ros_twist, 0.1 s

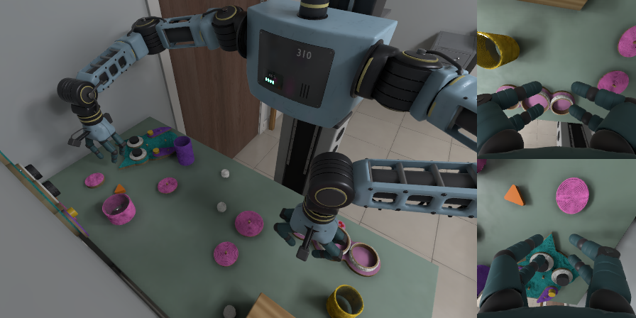R 485 -402 69, 0 0 -100, 36 -93 0, 37, tips 19 -27 131, 19 26 131, -19 27 131, -19 -26 131. L 349 228 102, 0 1 -100, 23 -97 -1, 35, tips 18 26 110, 19 -26 110, -19 -25 110, -19 26 110. Base. Camera 624 282 618, -52 -47 -72, -67 74 -1

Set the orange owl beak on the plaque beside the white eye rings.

right_twist: {linear: {x: -0.007, y: 0.011, z: 0.009}, angular: {x: -0.02, y: -0.02, z: 0.00}}
right_gripper: {position: 0.037}
right_thumb: {thumb_x: 0.000, thumb_y: 0.000, thumb_z: 0.000}
right_index: {index_x: 0.000, index_y: 0.000, index_z: 0.000}
right_middle: {middle_x: 0.000, middle_y: 0.000, middle_z: 0.000}
right_ring: {ring_x: 0.000, ring_y: 0.000, ring_z: 0.000}
left_twist: {linear: {x: -0.007, y: 0.012, z: 0.000}, angular: {x: 0.00, y: 0.00, z: 0.00}}
left_gripper: {position: 0.034}
left_thumb: {thumb_x: 0.000, thumb_y: 0.000, thumb_z: 0.000}
left_index: {index_x: 0.000, index_y: 0.000, index_z: 0.000}
left_middle: {middle_x: 0.000, middle_y: 0.000, middle_z: 0.000}
left_ring: {ring_x: 0.000, ring_y: 0.000, ring_z: 0.000}
cmd_vel: {linear: {x: -0.004, y: 0.007}, angular: {z: 0.00}}
